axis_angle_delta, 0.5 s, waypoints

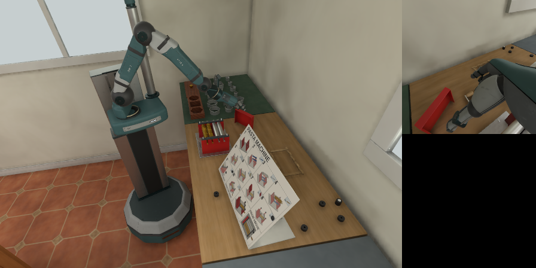R 286 554 219, -30 57 -76, 93 35 -10, 71, tips 15 -12 123, 15 106 124, 6 44 75. Base. Camera 1164 -52 865, -72 31 -62, 45 89 -8

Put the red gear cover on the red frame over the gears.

position: 0.0 0.0 -0.1; gripper: 7.1; thumb: 0.0 0.0 0.0; index: 0.0 0.0 0.0; middle: 0.0 0.0 0.0
base: -10.3 0.3 -3.6
